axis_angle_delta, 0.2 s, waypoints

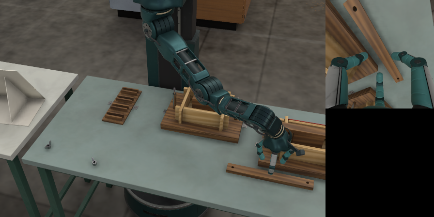R 396 519 72, -1 0 -100, 49 -87 0, 65, tips 0 -41 153, 35 20 152, -35 20 153. Base. Camera 1420 451 1133, -73 -24 -64, -29 96 -3

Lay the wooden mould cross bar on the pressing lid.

position: 0.1 0.0 -2.2; gripper: 6.4; thumb: 0.0 0.1 0.0; index: 0.0 0.0 0.0; middle: 0.0 0.0 0.0
base: 0.0 0.0 0.0
